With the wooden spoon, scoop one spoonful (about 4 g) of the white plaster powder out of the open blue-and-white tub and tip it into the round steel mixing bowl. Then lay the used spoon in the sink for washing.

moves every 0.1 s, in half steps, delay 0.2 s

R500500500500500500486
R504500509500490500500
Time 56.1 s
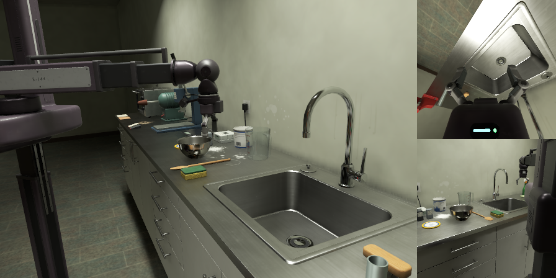C514 R499554479501600500537500593070e474505482

R510500522500476498500
R516500537499460496500
R520500553499446494500
R522500562500440494500
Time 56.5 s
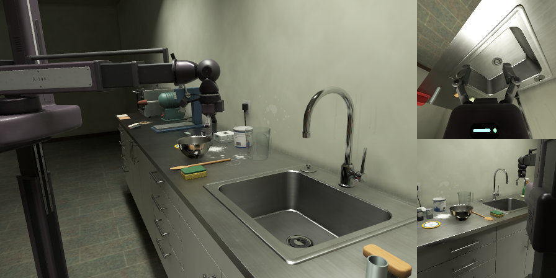C514 R500554482502600500525500597056e475505484

R524500568502436493500
R524500568502436493500
R522498571502436493500
R521498573502436493500
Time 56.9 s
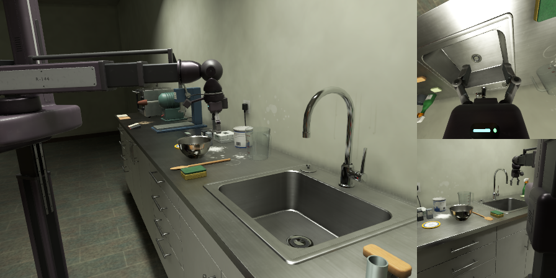C514 R505554496506600502480499598056e477505494

R517498576505436495500
R514498577505436495500
R512498578505436495500
R510498578505438497500
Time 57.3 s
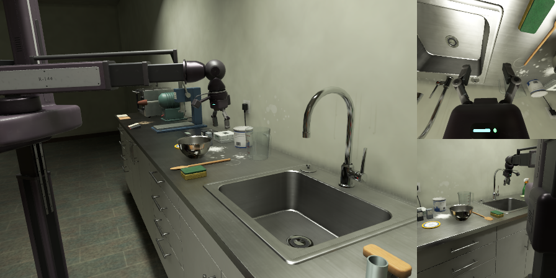C514 R509553513508599508436499577056e480505506

R508498579508438498500
R503498578508436498500
R499498577508436498500
R497498575508436498500
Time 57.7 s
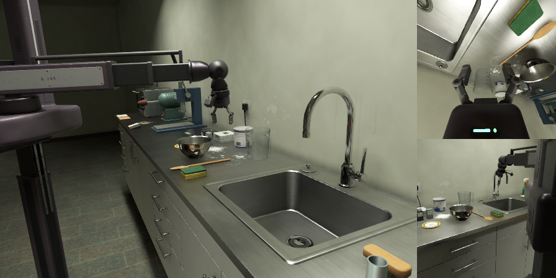C514 R511553532505599516406499533056e484505520

R494498574508436500500
R491496570508436500500
R488496567508438500500
R486496566507438502500
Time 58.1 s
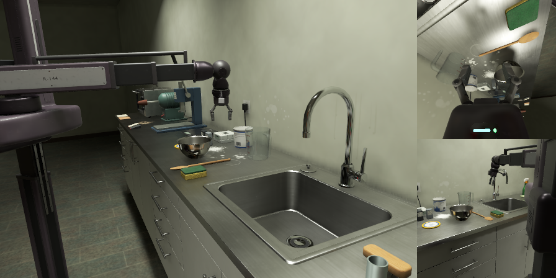C514 R510553548496598522401500486056e487505532

R485496562507436504500
R486496559507436504500
R485496553507436504500
R486496549505436505500
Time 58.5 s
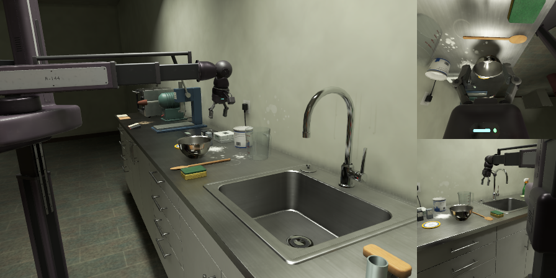C514 R507552562484596522419499442056e490505544

R487496545505438505500
R488496540504438507500
R491496535504436507500
R494496533504436507500
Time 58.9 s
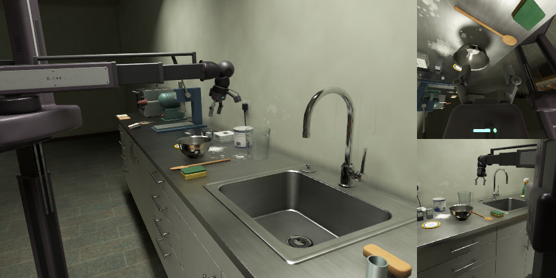C514 R503551572471595514455499411056e494505556

R495496530502438508500
R500496525500442508500
R503496520500446506500
R504496515501458504500
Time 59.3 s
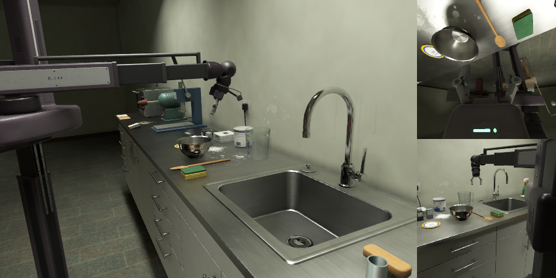C514 R502550579462593499500499400056e498505569

R505496511501470504500
R503498505500482502500
R502500501500492500500
R500500502500496500500
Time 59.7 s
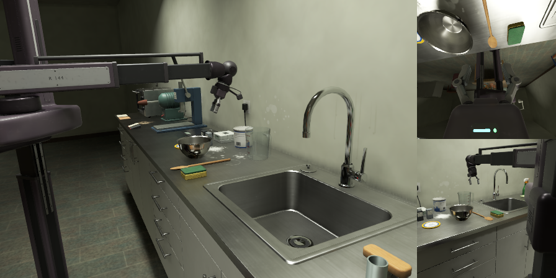C514 R503550581462592490525500403056e499505575

hold
hold
hold
R501502498
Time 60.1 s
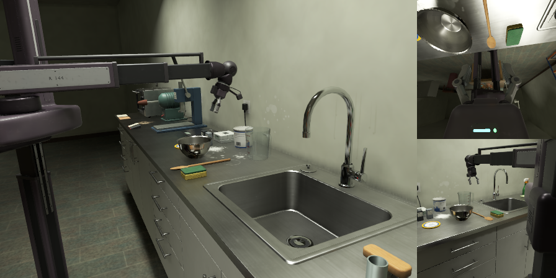C514 R503550581462592489526500404056e499505576

R501510498e502510500
R500520500e502522500
R500530500e500532502
R500540500e500538500
R500548500e498544500
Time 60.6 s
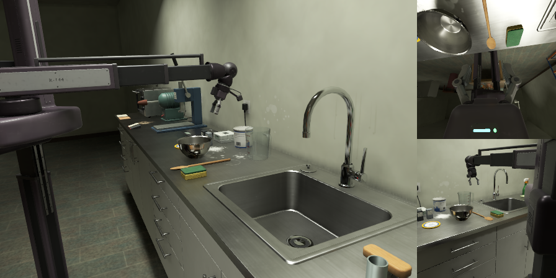C514 R503553581462592490526500404056e499509575

R500556500e496544499
R500556500e496544499
R500554500e498544500
R500556500e500544500
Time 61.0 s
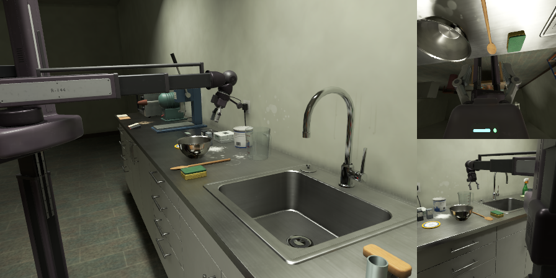C514 R503561581463592490526500404056e499516575

R500554500e500544500
R500554500e500544500
R500554500e502544500
R500552500e500544500
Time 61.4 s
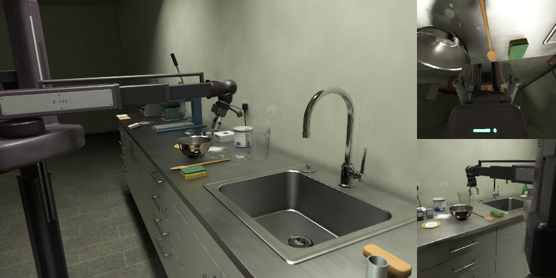C514 R503573581463592490526500404056e499529575

R500556500e500544500
R500556500e500544500
R500554500e500544500
R500554500e502544500
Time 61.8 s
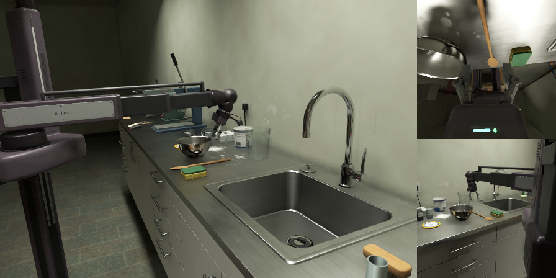C514 R503581581463592490526500404056e499536575

R500554500e500544500
R500554500e500544500
R500554500e500544500
R502554500e500544500
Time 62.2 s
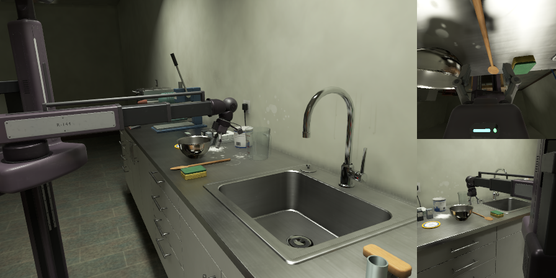C514 R503593581463592490526500404056e499549575

R502552500e502544500
R500548500e502544500
R500538500e504542501
R500526500e504528501
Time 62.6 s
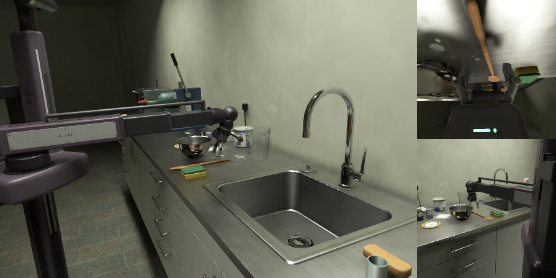C514 R504603581463592490526500404056e499559575

R500512500e502514500
hold
hold
hold
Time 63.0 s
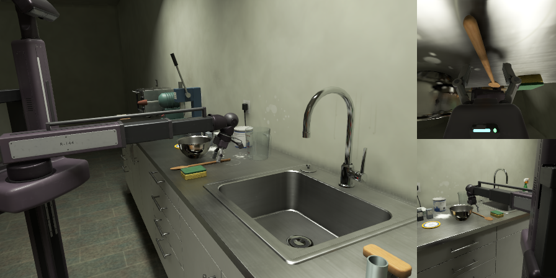C514 R503607581462592490526500404056e500563575

R500500500500500500472
R498500499
R494502500501500498500
R492504500501500496500
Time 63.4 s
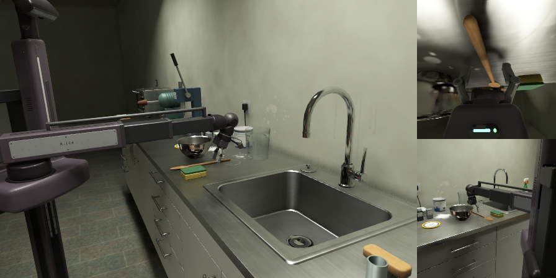C514 R503607581462592490526500404046e499562575

R494504501502500493500
R498506500502500491500
R500506500501500489500
R500506500503500489500
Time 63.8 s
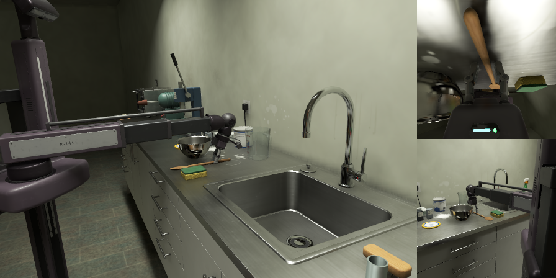C514 R502608581466594491526500404028e496563575

R500500500500500500500
R502500500499500504500
hold
hold
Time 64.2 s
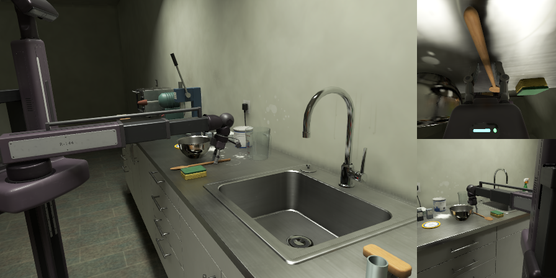C514 R502609581468594492526500404028e495563575

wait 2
R498502499500500500492
R493500498499500502490
R493500498499500502490
R495500497499500502477
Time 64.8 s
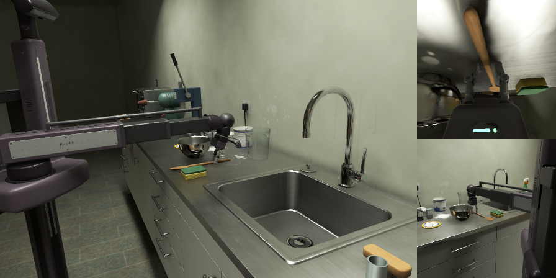C514 R502608581468595492526500404026e495563574

R495500497
hold
hold
hold
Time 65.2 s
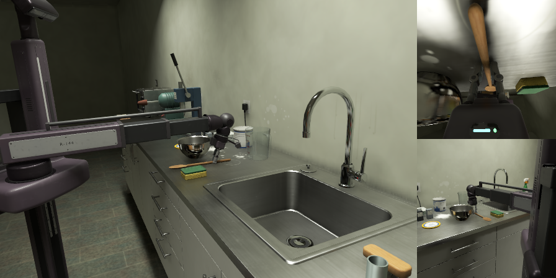C514 R501608581467594491526500403012e495563574

hold
R500498498
R500492498
R498482499e498482499
R498472499e500472498
R500464500e500464500
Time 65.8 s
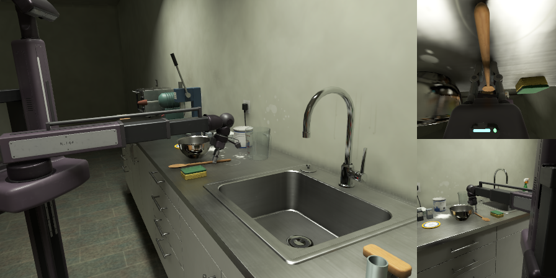C514 R501607581467594491526500403011e494561574

R502456500e504460499
R502448500e504456501
R500440500e507456502
R500442500e504456501
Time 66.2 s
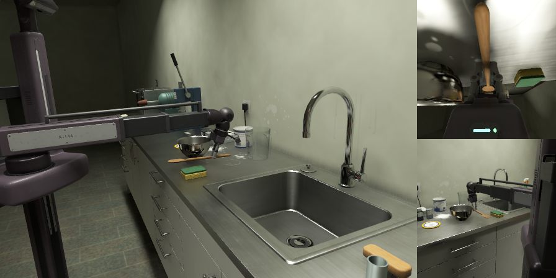C514 R501599581467594491526500403011e495552574

R500444500e502456500
R500444500e502456500
R500444500e500456500
R500446500e500456500
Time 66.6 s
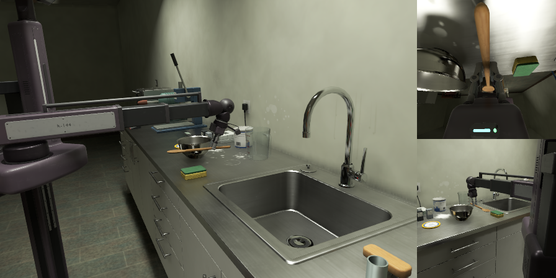C514 R501589581466594491526500403011e495542575

R500446500e500456500
R500446500e500456500
R500442500e502456500
R500442500e502456500
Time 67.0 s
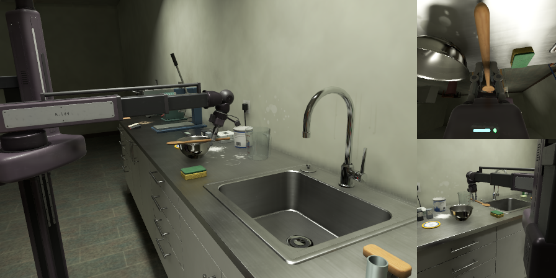C514 R501579581466594491526500404011e495532575

R500442500e502456500
R500444500e500456500
R500446500e500456498
R500444498e500456500
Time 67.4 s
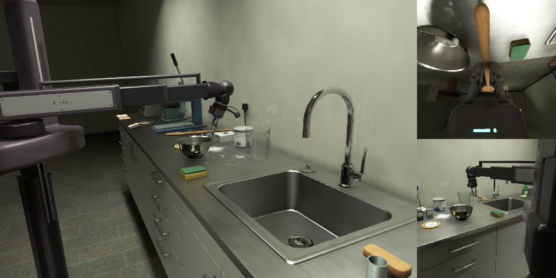C514 R501569581466593491526500403011e495522575

R500442498e502456500
R500444500e502456500
R500446500e500456500
R500444500e502456500
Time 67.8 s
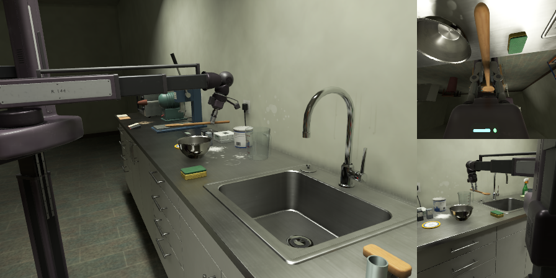C514 R501559581466593491526500404011e495512574

R500444500e502456500
R500446500e500456500
R500452500e498456499
R500462500e496460499
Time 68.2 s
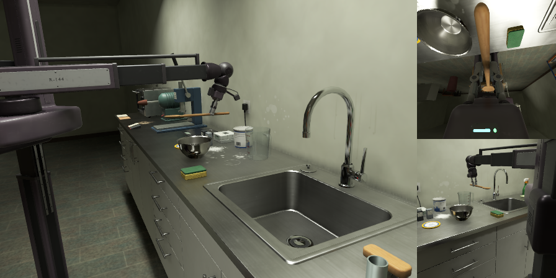C514 R501549581466594491526500403011e495502574

R500474500e498474499
R500488500e500488500
hold
hold
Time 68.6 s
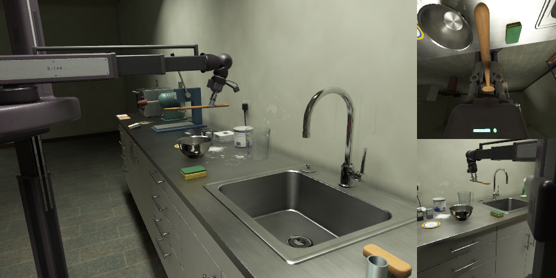C514 R501542581467594491526500404011e494496574

R514502513490508494500
R528502528480518487500
R540502543470528479500
R549500554466534474500
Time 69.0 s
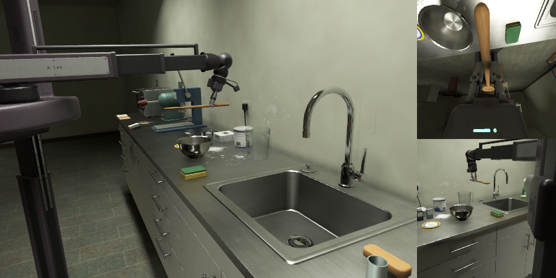C514 R502542582469594489524497403011e495496576

R556498558465536468500
R557494560468536465500
R557492562472536464500
R557488560474534461500
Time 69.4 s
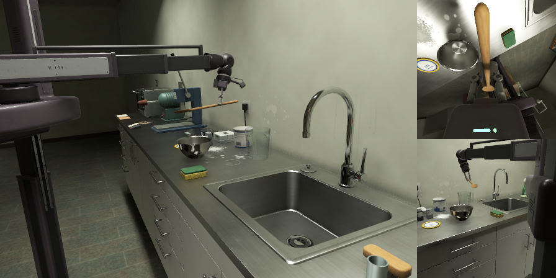C514 R514542594485594470493469405011e500496598

R555488560475532461500
R555486560479530460500
R555482562483528459500
R553480561485528458500
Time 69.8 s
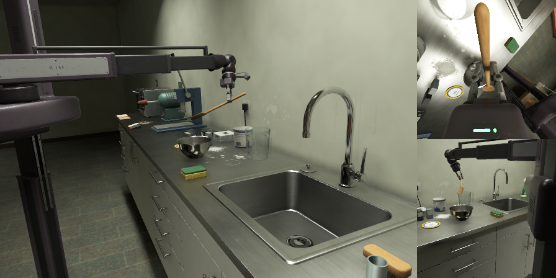C514 R526540608502589455459459418011e505496617

R551478561487526458500
R551478563489524457500
R549476564491522457500
R549474562493520456500
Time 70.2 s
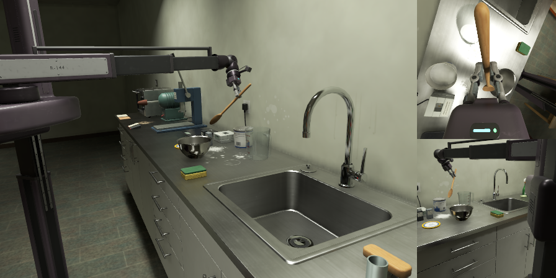C514 R537535622518580443432469433011e510496635

R541476556496518462500
R535478549498514468500
R526484537498510476500
R517488525500506484500
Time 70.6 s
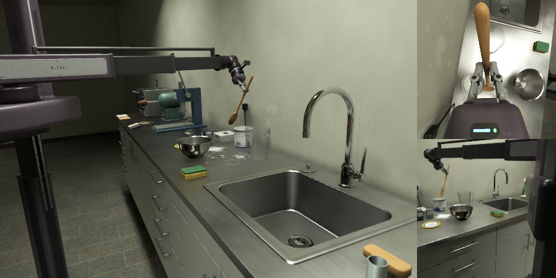C514 R547530634532570436417489446011e513496650

R507494511500502492500
R502498501
hold
hold
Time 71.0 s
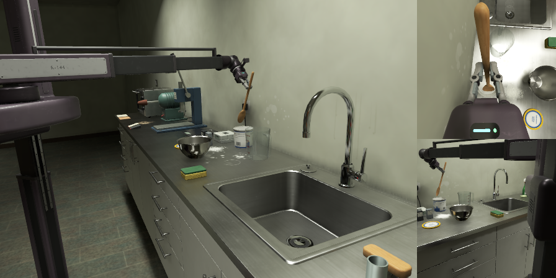C514 R550528639537566435414498449011e514496654

hold
R500508498e500508500
R500522498e500522500
R500538500e500536500
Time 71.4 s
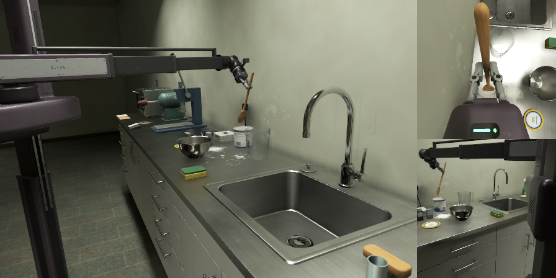C514 R550529639537566435414498449011e514497654

R500550500e502544500
R500558500e503544497
R500554500e503544497
R500552500e502544500
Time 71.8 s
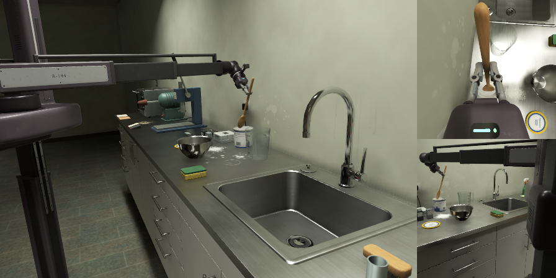C514 R550539639536567436414498449011e514506653

R500552500e502544500
R500550500e502544500
R500550500e500544500
R500544500e499544502
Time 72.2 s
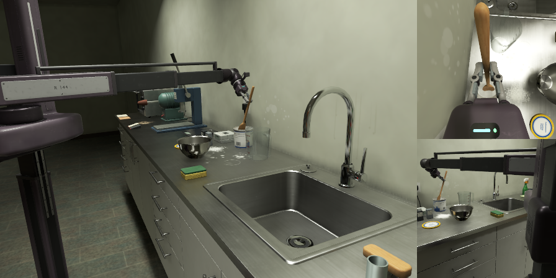C514 R550549639536568436414498449011e514516653

R500530500e499536504
R500512500
hold
hold
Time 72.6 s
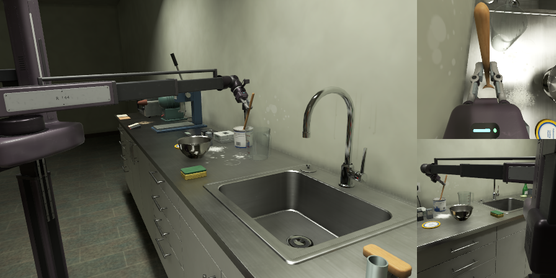C514 R550555639537566435414498449011e514522653

hold
hold
hold
R504510493507502502500
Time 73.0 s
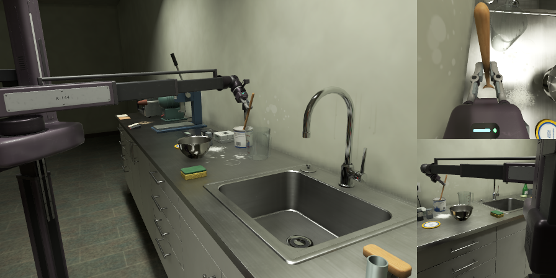C514 R550555639537566435414498449011e514523654

R508520483514502507500
R511528479519502512500
R512532476524500512500
R514530476524500514500
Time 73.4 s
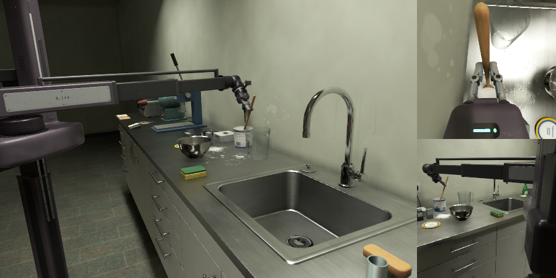C514 R552559636533574441413498450011e517523648

R514528476524500514500
R513522478519500512500
R510516483515500509500
R504508493510500506500
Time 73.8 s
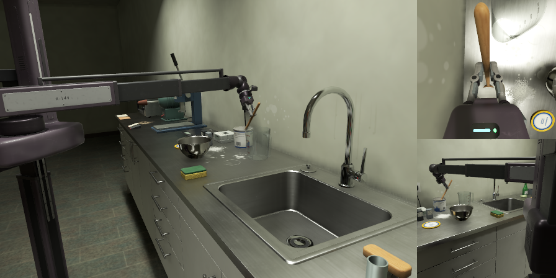C514 R555564631525585454414498450011e523523637

R501502498
hold
hold
R500498500
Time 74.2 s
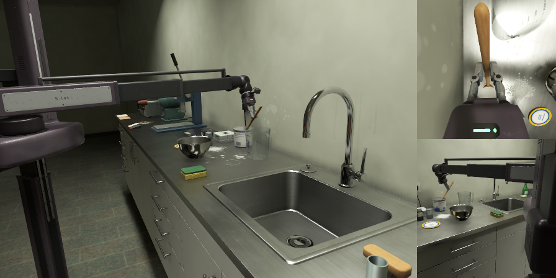C514 R555565630522588458414498450011e525523635

R500492500
R500484500e500486500
R500486500e500486500
hold
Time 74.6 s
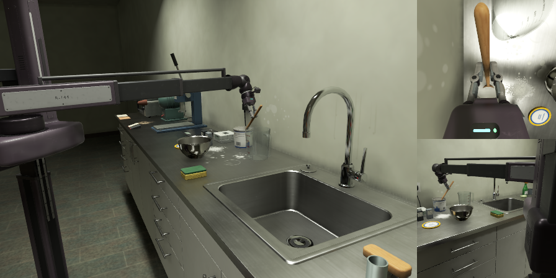C514 R555564630522588458414498450011e525521635

hold
hold
hold
R506506490507500504500
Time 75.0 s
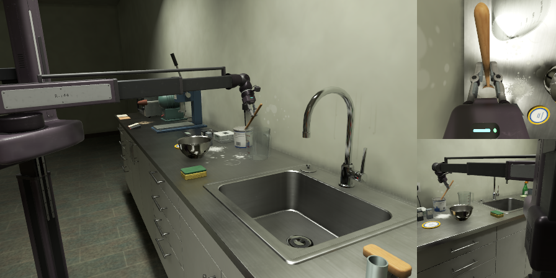C514 R555563630522588458414498450011e525520635

R512514481517500510500
R517518471522500515500
R517518471525498516500
R517516471527500516500
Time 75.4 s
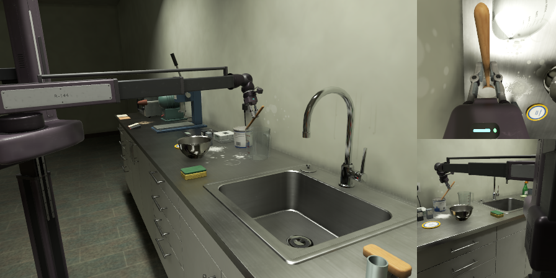C514 R557565627518592465414498450011e527520631

R516512473527500516500
R516510473527500518500
R515506478527500518500
R513504480527500516500
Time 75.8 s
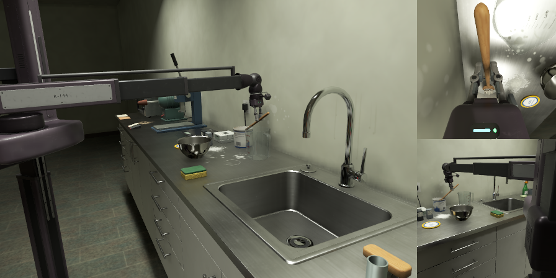C514 R561568621506598484414497449011e535520617

R512500481527500516500
R510498483527500518500
R509494485527500516500
R507492488524500514500
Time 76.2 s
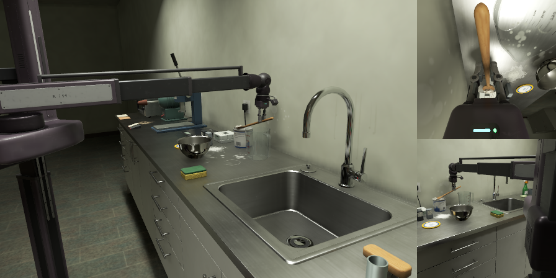C514 R564569617494600504415497448011e544520604

R504490491522500513500
R504492493517500510500
R503494497510500508500
hold
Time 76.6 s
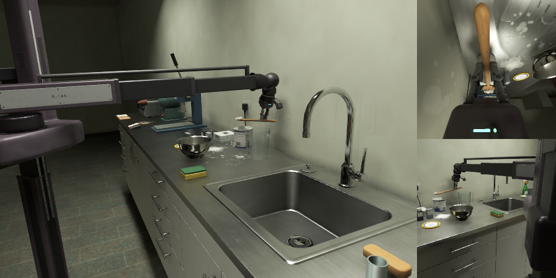C514 R565567614483596521415497447011e550520594

hold
hold
hold
R484500487
